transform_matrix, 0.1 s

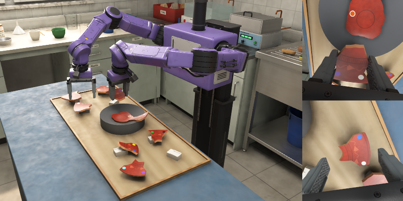R 598 -160 99, 3 -1 -100, 90 -43 4, 94. L 488 -25 122, -3 -20 -98, 100 -6 -2, 56. Base. Camera 1079 984 672, -54 -71 -44, -80 60 1
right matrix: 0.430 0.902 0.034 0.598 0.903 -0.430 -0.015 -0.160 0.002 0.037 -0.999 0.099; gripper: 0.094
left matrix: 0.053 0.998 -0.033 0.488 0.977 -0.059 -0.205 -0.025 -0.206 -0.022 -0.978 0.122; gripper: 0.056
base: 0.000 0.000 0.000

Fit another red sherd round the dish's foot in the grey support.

right matrix: 0.430 0.902 0.034 0.598 0.903 -0.430 -0.014 -0.160 0.002 0.037 -0.999 0.099
left matrix: 0.210 0.977 -0.041 0.488 0.958 -0.214 -0.193 -0.043 -0.197 0.001 -0.980 0.111; gripper: 0.049
